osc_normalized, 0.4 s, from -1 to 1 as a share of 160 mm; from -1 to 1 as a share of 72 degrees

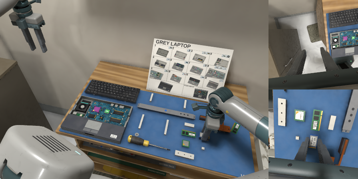R 484 -464 859, 0 0 -100, 98 -19 0, 29. L 700 334 1154, 0 0 -100, -19 -98 0, 50. Base. Camera -56 -180 1696, 69 6 -72, 8 -100 0

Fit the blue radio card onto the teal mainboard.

[0.063, 0.439, 0.213, 0.000, 0.000, 0.000, 0.64, 0.000, 0.000, 0.000, 0.000, 0.000, 0.000, 0.23, 0.000, 0.000, 0.000]
